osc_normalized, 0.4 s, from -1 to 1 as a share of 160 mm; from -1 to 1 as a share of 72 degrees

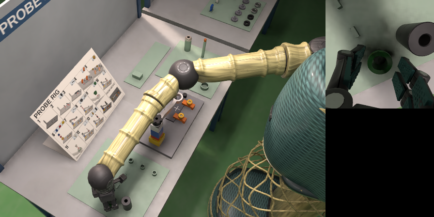R 711 414 45, 0 0 -100, -55 83 0, 61. Base. Camera 401 727 1281, 16 -53 -83, -95 -31 1

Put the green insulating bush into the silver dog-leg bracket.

[-0.002, -0.002, -0.035, 0.000, 0.000, 0.000, -0.10, 0.000, 0.000, 0.000]
